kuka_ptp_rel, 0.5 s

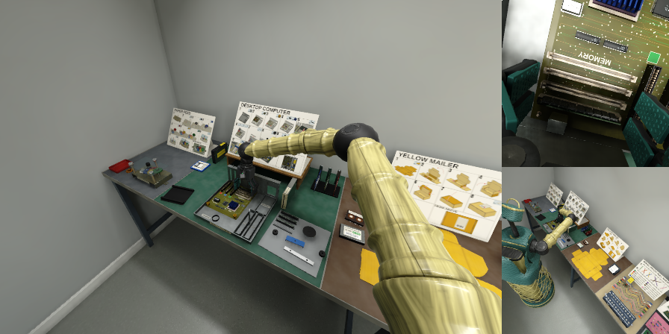R joints 100 23 55 72 -62 -66 -102, 883 -115 47, -10 8 -99, 64 77 -1, 97. Torso joints 722. Base. Head -10 35. Camera 137 -16 728, 81 -14 -57, -17 -98 0

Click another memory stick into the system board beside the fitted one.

PTP_REL {A1 0.98, A2 0.15, A3 -0.03, A4 0.53, A5 0.43, A6 -0.51, A7 0.18}
GRIP(96.2)
